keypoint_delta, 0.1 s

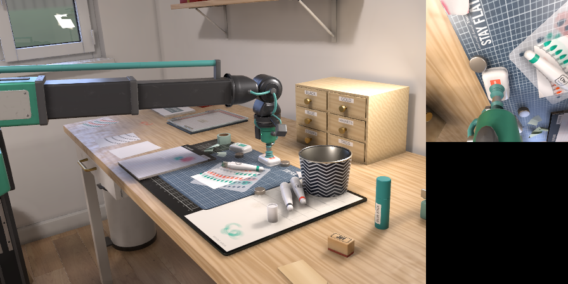R 120 400 1080, 1 100 0, -88 1 -47, 0. Camera 415, -2 30 95, 100 8 0

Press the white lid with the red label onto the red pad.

R500504500535500519465501482
